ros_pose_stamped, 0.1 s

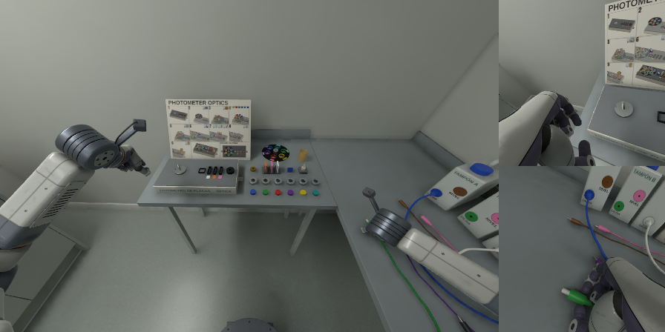R 420 -445 -2, 29 4 -96, 12 -99 -1, 9, tips 17 29 107, 18 64 108, 6 44 74, -10 40 66, -21 39 59. L 533 342 196, 19 -22 -96, -75 -67 0, 13, tips 17 -27 106, 17 -67 108, 7 -44 74, -10 -40 66, -21 -39 59. Base. Head 0 43. Camera 134 -1 581, 73 0 -68, 0 -100 0
right_pose: {position: {x: 0.4204, y: -0.4452, z: -0.0024}, orientation: {x: -0.987, y: -0.061, z: -0.147, w: 0.012}}
right_gripper: {position: 0.0093}
right_thumb: {thumb_x: 0.0170, thumb_y: 0.0294, thumb_z: 0.1069}
right_index: {index_x: 0.0176, index_y: 0.0638, index_z: 0.1080}
right_middle: {middle_x: 0.0064, middle_y: 0.0436, middle_z: 0.0744}
right_ring: {ring_x: -0.0101, ring_y: 0.0402, ring_z: 0.0658}
right_little: {little_x: -0.0209, little_y: 0.0390, little_z: 0.0594}
left_pose: {position: {x: 0.5327, y: 0.3419, z: 0.1961}, orientation: {x: 0.903, y: -0.404, z: 0.134, w: 0.059}}
left_gripper: {position: 0.0127}
left_thumb: {thumb_x: 0.0170, thumb_y: -0.0275, thumb_z: 0.1061}
left_index: {index_x: 0.0173, index_y: -0.0667, index_z: 0.1078}
left_middle: {middle_x: 0.0066, middle_y: -0.0437, middle_z: 0.0739}
left_ring: {ring_x: -0.0102, ring_y: -0.0402, ring_z: 0.0660}
left_little: {little_x: -0.0215, little_y: -0.0390, little_z: 0.0595}
base: {forward: 0.0000, left: 0.0000, turn_left: 0.000}
head: {pan: 0.000, tilt: 0.750}

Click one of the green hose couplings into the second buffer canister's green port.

right_pose: {position: {x: 0.4199, y: -0.4450, z: -0.0011}, orientation: {x: -0.987, y: -0.060, z: -0.147, w: 0.011}}
right_gripper: {position: 0.0082}
right_thumb: {thumb_x: 0.0178, thumb_y: 0.0298, thumb_z: 0.1066}
right_index: {index_x: 0.0172, index_y: 0.0636, index_z: 0.1081}
right_middle: {middle_x: 0.0063, middle_y: 0.0436, middle_z: 0.0745}
right_ring: {ring_x: -0.0102, ring_y: 0.0402, ring_z: 0.0658}
right_little: {little_x: -0.0206, little_y: 0.0390, little_z: 0.0594}
left_pose: {position: {x: 0.5320, y: 0.3424, z: 0.1965}, orientation: {x: 0.903, y: -0.404, z: 0.135, w: 0.060}}
left_thumb: {thumb_x: 0.0170, thumb_y: -0.0273, thumb_z: 0.1067}
left_index: {index_x: 0.0171, index_y: -0.0669, index_z: 0.1075}
left_middle: {middle_x: 0.0066, middle_y: -0.0438, middle_z: 0.0738}
left_ring: {ring_x: -0.0103, ring_y: -0.0401, ring_z: 0.0658}
left_little: {little_x: -0.0207, little_y: -0.0392, little_z: 0.0588}
